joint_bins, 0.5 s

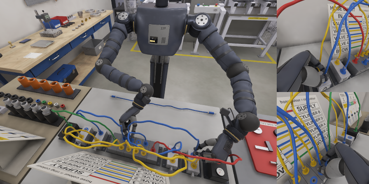R joints 62 13 -81 82 11 -92 146, 660 -42 96, 57 25 -78, 41 -91 1, 0, tips 16 37 125, 16 56 126, 6 44 74, -10 40 66, -21 39 59. L joints 49 43 -45 64 97 -49 3, 668 254 96, -5 -65 -75, -100 9 -1, 0, tips 15 -35 125, 16 -54 126, 7 -44 74, -10 -40 66, -21 -39 59. Torso joints 764. Base. Camera 940 95 674, -69 -20 -70, -24 97 -4

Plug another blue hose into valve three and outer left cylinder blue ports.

127 127 126 125 125 128 128 0 130 144 121 131 110 120 128 128 124 128 128 124 129 128 125 125 126 131 125 131 132 120 0 130 112 121 131 145 121 128 128 123 128 128 125 129 127 125 128 128 128 128
